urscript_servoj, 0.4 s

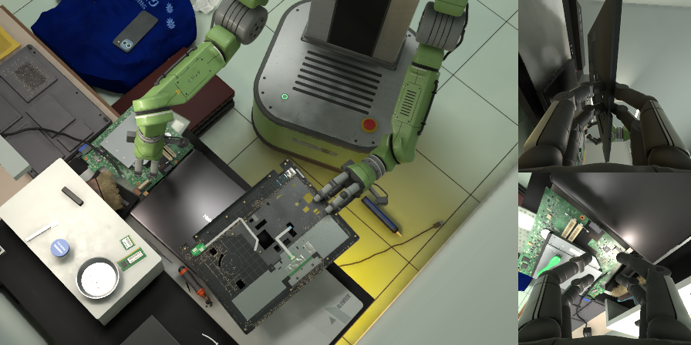R joints 17 16 4 77 140 108 109, 531 -364 89, 10 -14 -99, 95 32 5, 34, tips 19 -25 147, 18 25 147, -18 25 146, -18 -25 147. L joints 3 -30 44 40 151 -59 51, 511 80 148, 86 -51 6, -5 3 100, 0, tips 18 10 147, 18 -4 144, -18 -4 143, -18 9 147. Torso joints 389. Camera 1100 86 1671, -37 -11 -92, -35 94 3
servoj([0.3006, 0.2802, 0.0708, 1.3384, 2.4383, 1.8841, 1.9090]) # right
rq_move(186) # right
set_thumb([0.019, -0.025, 0.147]) # right
set_index([0.018, 0.025, 0.147]) # right
set_middle([-0.018, 0.025, 0.146]) # right
set_ring([-0.018, -0.025, 0.147]) # right
servoj([0.0452, -0.5282, 0.7640, 0.6994, 2.6328, -1.0268, 0.8821]) # left
rq_move(255) # left
set_thumb([0.018, 0.010, 0.147]) # left
set_index([0.018, -0.004, 0.144]) # left
set_middle([-0.018, -0.004, 0.143]) # left
set_ring([-0.018, 0.009, 0.147]) # left
set_torso([0.389])

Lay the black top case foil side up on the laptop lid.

servoj([0.3723, 0.2363, 0.0905, 1.3855, 2.4025, 1.9933, 2.0757]) # right
rq_move(185) # right
set_thumb([0.018, -0.026, 0.147]) # right
servoj([-0.1565, -0.5066, 0.7170, 0.7130, 2.6844, -1.0126, 0.8262]) # left
set_thumb([0.018, -0.020, 0.128]) # left
set_index([0.018, 0.031, 0.119]) # left
set_middle([-0.018, 0.030, 0.119]) # left
set_ring([-0.018, -0.032, 0.117]) # left
